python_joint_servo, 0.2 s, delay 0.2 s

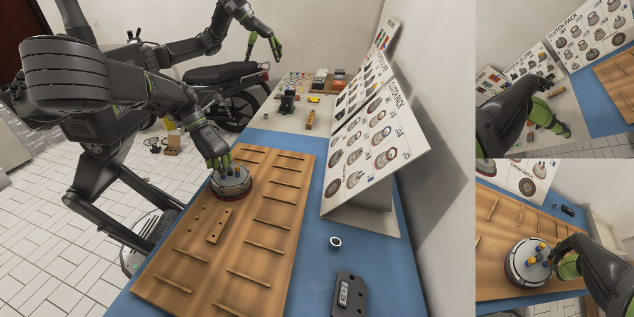R joints 112 24 -120 122 -114 85 -47, 433 -109 104, 1 1 -100, 85 -53 0, 3, tips 14 37 124, 24 56 126, 6 54 125, -10 40 59, -21 39 54. L joints 91 58 -56 105 73 -97 40, 495 293 317, 0 0 -100, -100 0 0, 96, tips 15 12 123, 21 -106 124, 4 -106 125, -13 -107 122, -28 -104 102. Torso joints 375. Base. Camera 625 -566 505, -23 77 -60, 97 24 -7
right.servo_j([1.947, 0.410, -2.091, 2.128, -1.982, 1.490, -0.828])
right.gripper.move(0.003)
right.move_thumb(0.014, 0.037, 0.124)
right.move_index(0.024, 0.056, 0.126)
right.move_middle(0.006, 0.054, 0.125)
right.move_ring(-0.010, 0.040, 0.059)
right.move_little(-0.021, 0.039, 0.054)
left.servo_j([1.594, 1.019, -0.975, 1.838, 1.281, -1.696, 0.706])
left.gripper.move(0.096)
left.move_thumb(0.015, 0.012, 0.123)
left.move_index(0.021, -0.106, 0.124)
left.move_middle(0.004, -0.106, 0.125)
left.move_ring(-0.013, -0.107, 0.122)
left.move_little(-0.028, -0.104, 0.102)
torso.move(0.375)
base.move(0.000, 0.000, 0.000)

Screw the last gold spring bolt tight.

right.servo_j([1.834, 0.222, -1.998, 1.726, -1.504, 1.807, -0.212])
right.gripper.move(0.000)
right.move_thumb(0.019, 0.052, 0.118)
right.move_index(0.022, 0.046, 0.122)
right.move_middle(0.005, 0.049, 0.122)
right.move_ring(-0.010, 0.041, 0.057)
right.move_little(-0.021, 0.040, 0.052)
left.servo_j([1.594, 1.017, -0.976, 1.838, 1.280, -1.696, 0.707])
